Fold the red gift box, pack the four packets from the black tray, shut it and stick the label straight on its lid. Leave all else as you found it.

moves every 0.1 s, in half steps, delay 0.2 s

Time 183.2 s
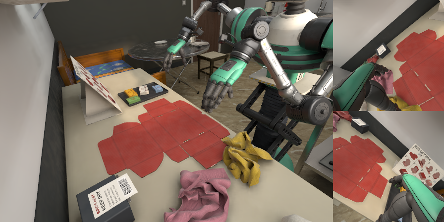C532 R506575478500600499414499449096t515488623i521606624m504606625r487607622l472604602e571507561 L537573376501600500586499552096t515512623i521394624m504394625r487393622l472396602e613587376

hold
R500492500e498508508 L502492501
R502476501499500502500e494518517 L502476501e501480511
R502456501e493518523 L502456501499500502500e503462518
R501446503e489512520 L501446503e503450518
R502444501e487508515 L502444501e501446515
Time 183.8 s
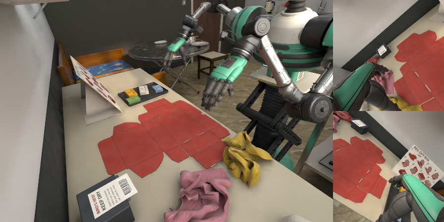C532 R506572478499600499414499449096t515488623i521606624m504606625r487607622l472604602e571508563 L537570376500600500586499552096t515512623i521394624m504394625r487393622l472396602e613586377

R501452498e488504511 L500454500e504452514
R499462497e487504506 L498462499e506456515
R498476499e488506505 L499476497e511464516
Re491508503 L499490497501500498500e510480514
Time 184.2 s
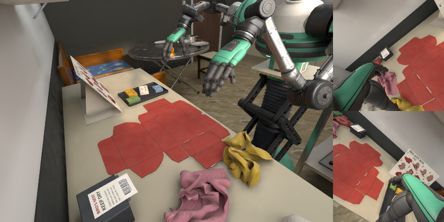C532 R506562478499600499414499449096t515488623i521606624m504606625r487607622l472604602e568510566 L537560377500600500586500552096t515512623i521394624m504394625r487393622l472396602e613575380

R500500500 L500500500
hold
hold
hold
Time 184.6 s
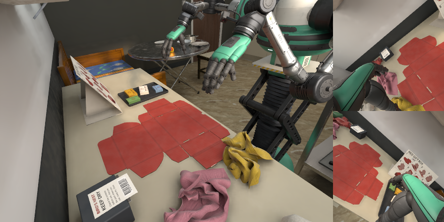C532 R506559478499600499414499449096t515488623i521606624m504606625r487607622l472604602e567511567 L537557376501600501586499552096t515512623i521394624m504394625r487393622l472396602e615570383

B500499499
B503494490
B507484473
B511473455
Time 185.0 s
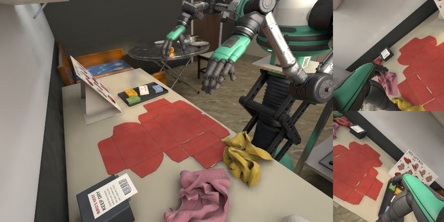C532 R506559479499600499414499450096t515488623i521606624m504606625r487607622l472604602e567511567 L537557377501600501586499551096t515512623i521394624m504394625r487393622l472396602e615570383

R489504509499500498500 B514466444
R491504510 B515463439
B514464441
B512470450
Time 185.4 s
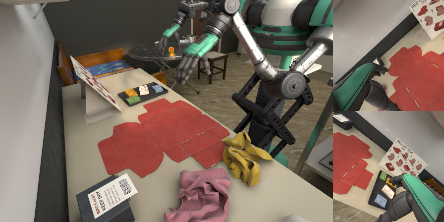C532 R500559500499600499409499460096t515488623i521606624m504606625r487607622l472604602e570512581 L520557395501600501591499541096t515512623i521394624m504394625r487393622l472396602e597570393

B508481466
B504492484
hold
hold
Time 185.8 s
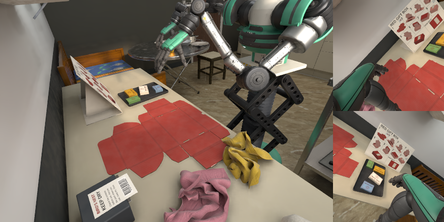C532 R496559530500600498404499473096t515488623i521606624m504606625r487607622l472604602e578512598 L500557424501600500596499528096t515512623i521394624m504394625r487393622l472396602e578570408

hold
hold
hold
hold
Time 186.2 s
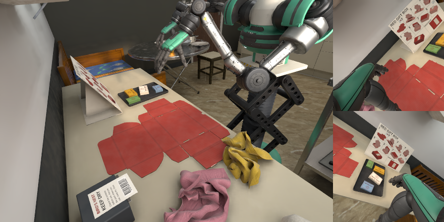C532 R496559529499600499404499474096t515488623i521606624m504606625r487607622l472604602e578512599 L500557422501600500596499527096t515512623i521394624m504394625r487393622l472396602e577570409

hold
hold
hold
hold
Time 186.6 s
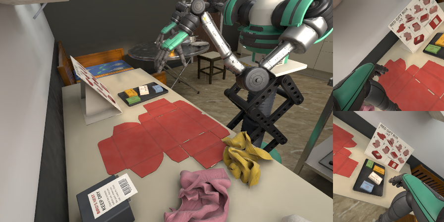C532 R496559529500600499404499474096t515488623i521606624m504606625r487607622l472604602e578512599 L500557423501600500596499527096t515512623i521394624m504394625r487393622l472396602e577570409

E510503
E535511
E565520
E586526
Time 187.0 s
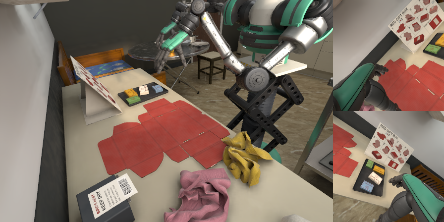C532 R496559529500600499404499474096t515488623i521606624m504606625r487607622l472604602e578512599 L500557423501600500596499527096t515512623i521394624m504394625r487393622l472396602e577570409

E585526
E562519
hold
hold
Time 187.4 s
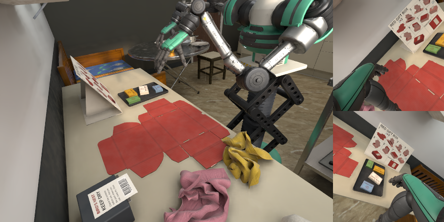C532 R496559529500600499404499474096t515488623i521606624m504606625r487607622l472604602e578512599 L500557423501600500596499527096t515512623i521394624m504394625r487393622l472396602e577570409

hold
hold
hold
hold
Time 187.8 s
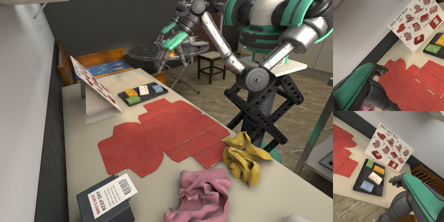C532 R496559529500600499404499474096t515488623i521606624m504606625r487607622l472604602e578512599 L500557423501600500596499527096t515512623i521394624m504394625r487393622l472396602e577570409

hold
R498500499
R493498501499500502500
R486498502498500504500
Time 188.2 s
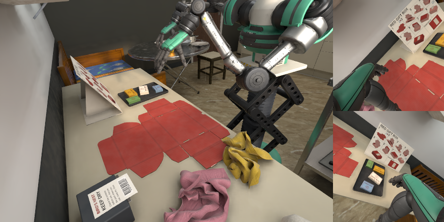C532 R496559529500600499404499474096t515488623i521606624m504606625r487607622l472604602e578512599 L500557423501600500596499527096t515512623i521394624m504394625r487393622l472396602e577570409

R477498502497500505500
R466500501495500504500
R456500502495502506500
R449504503495502509500
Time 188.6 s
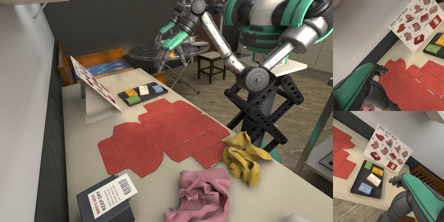C532 R492559529497600498404496474096t515488623i521606624m504606625r487607622l472604602e577514599 L500557423501600500596499527096t515512623i521394624m504394625r487393622l472396602e577570409

R445508501495502509500e468566484
R441514497494502508500
R438520493494504508500
R436530490495504504500e459580461
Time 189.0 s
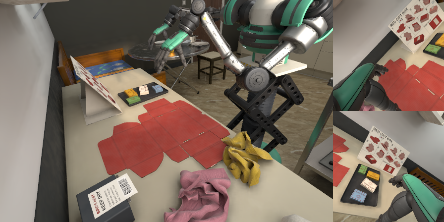C532 R481560530492599494404491475096t515488623i521606624m504606625r487607622l472604602e571528597 L500557423501600500596499527096t515512623i521394624m504394625r487393622l472396602e577570409

R435536482496504503500e456586450
R439546471497502501500e455584439
R444554460498500499500e458580429
R450558448499500497500e459574418
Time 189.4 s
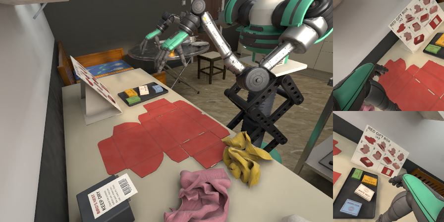C532 R469565528490599490403488478096t515488623i521606624m504606625r487607622l472604602e562544589 L500557423501600500596499528096t515512623i521394624m504394625r487393622l472396602e577570409

R459562436501498494500e461568410
R466566422504496493500e462562402
R475566409505494491500e467554398
R488564397505490489500e471544393
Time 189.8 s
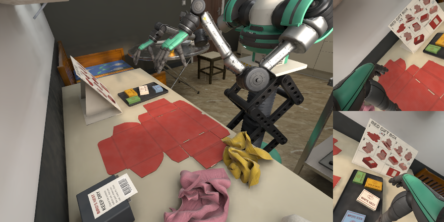C532 R458579516494599490403492476096t515488623i521606624m504606625r487607622l472604602e553559572 L500557423501600500596499527096t515512623i521394624m504394625r487393622l472396602e577570409

R497558391508488488500e479534392
R508550387508486488500e485524393
R518544386508484488500e490518396
R523536388509484491500e496510403
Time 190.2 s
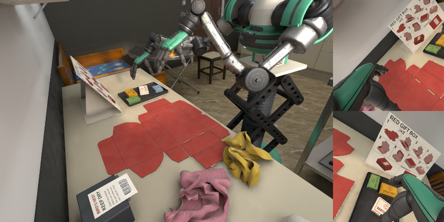C532 R456593494504600494405502469096t515488623i521606624m504606625r487607622l472604602e547568550 L500557423501600500596499527096t515512623i521394624m504394625r487393622l472396602e577570409

R528530393511484492500e498506411
R530520401510484494500e501500420
R533516414507484495500e504498430
R530510428506486496500e507494443
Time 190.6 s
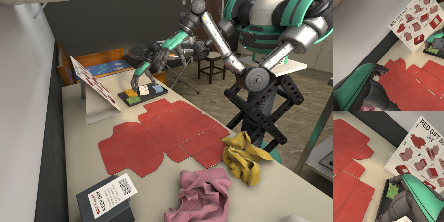C532 R460600474511599501409510460096t515488623i521606624m504606625r487607622l472604602e545570529 L500557422501600500596499527096t515512623i521394624m504394625r487393622l472396602e577570409

R526508441506488496500e506494454
R521504455504492497500e503496463
R515502470504494497500e503498477
R507500486
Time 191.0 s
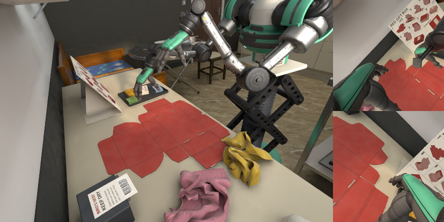C532 R467603457514599508415516450096t515488623i521606624m504606625r487607622l472604602e546569517 L500557423501600500596499527096t515512623i521394624m504394625r487393622l472396602e577570409

hold
hold
hold
hold
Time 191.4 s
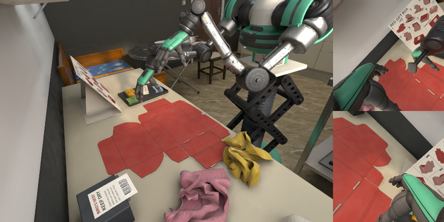C532 R469603454515598509416518449096t515488623i521606624m504606625r487607622l472604602e546569514 L500557422501600500596499527096t515512623i521394624m504394625r487393622l472396602e577570409

R501530498e500504513 L513528466501496498500e524510458
R501562498e499506524 L526558432503492495500e550518420
R503570499e499506524 L534572412504488493500e564526423
R501554498e503504513 L534570412504488493500
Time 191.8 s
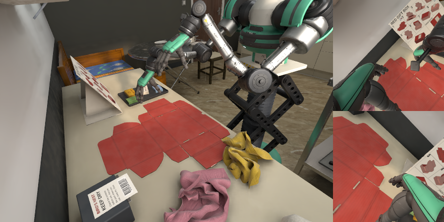C532 R469607454515598509416518449096t515488623i521606624m504606625r487607622l472604602e546569514 L502561418502600500596498529096t515512623i521394624m504394625r487393622l472396602e578571406

R500530500 L534570416504490493500
R499510502497500501500 L533570418503490495500
L533568418501488494500
L532570415501488494500
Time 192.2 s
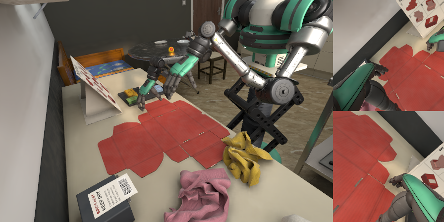C532 R469617454515598509416518449096t515488623i521606624m504606625r487607622l472604602e546570517 L508574403506600503593493536096t515512623i521394624m504394625r487393622l472396602e592577393

L532570415503490495500
L532570415503490495500
L531570417502488492500
L532570420502488492500
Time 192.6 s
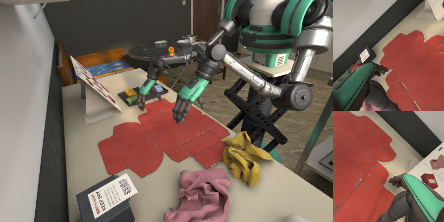C532 R469616454515599508416517449096t515488623i521606624m504606625r487607622l472604602e546570517 L516590383510599506589488543096t515512623i521394624m504394625r487393622l472396602e604581388

L528574427503490495500
L524576440502492496500
L514574464
L505564487
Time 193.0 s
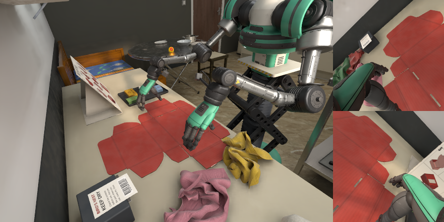C532 R469616454515599508416517449096t515488623i521606624m504606625r487607622l472604602e546570517 L522606367514599509585483550096t515512623i521394624m504394625r487393622l472396602e614583385

L500538500
hold
L502500501
hold
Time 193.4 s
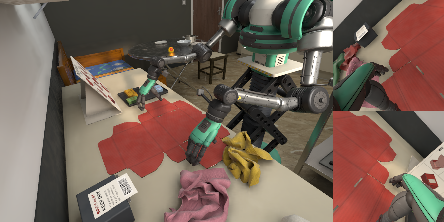C532 R469617454515599508416517449096t515488623i521606624m504606625r487607622l472604602e546570517 L523617364515598509584482551096t515512623i521394624m504394625r487393622l472396602e618584386

R502500501
R502504501 L500502500
R500510500 L500508500
R500512500 L500512500
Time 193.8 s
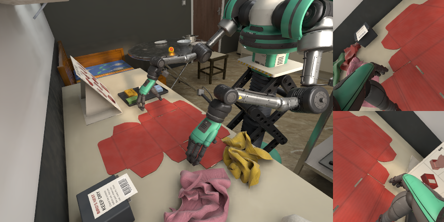C532 R469617454515599508416517449096t515488623i521606624m504606625r487607622l472604602e546570517 L523617364515598509584483551096t515512623i521394624m504394625r487393622l472396602e618585386

R500510500 L500512500
R500512500 L500512500
R500512500 L500512500
R502496501 L502498501
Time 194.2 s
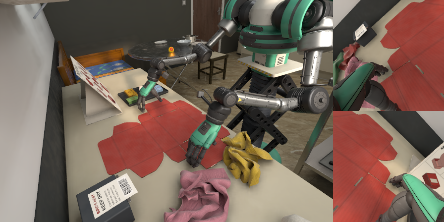C532 R469619454515599508416517449096t515488623i521606624m504606625r487607622l472604602e546571517 L523619364515599509584483551096t515512623i521394624m504394625r487393622l472396602e618585387

hold
L498498499
hold
R500498500
